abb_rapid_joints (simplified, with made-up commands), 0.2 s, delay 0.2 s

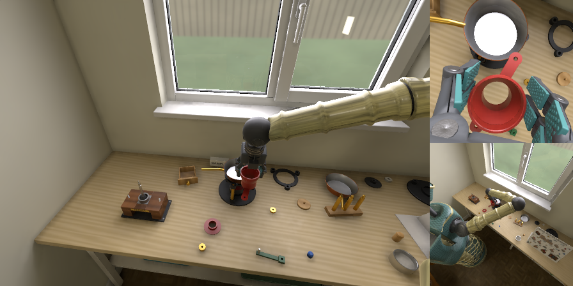R joints 129 51 45 127 83 65 89, 647 -247 259, 28 -10 -95, -28 -96 2, 71. Torso joints 771. Base. Camera 137 -17 785, 79 -15 -59, -18 -98 0
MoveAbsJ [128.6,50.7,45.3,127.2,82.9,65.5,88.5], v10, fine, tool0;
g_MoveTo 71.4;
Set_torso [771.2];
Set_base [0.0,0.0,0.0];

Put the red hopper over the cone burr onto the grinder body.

MoveAbsJ [125.5,43.8,51.0,124.1,87.5,58.8,67.1], v300, fine, tool0;
g_MoveTo 61.7;
Set_base [0.1,0.0,0.0];
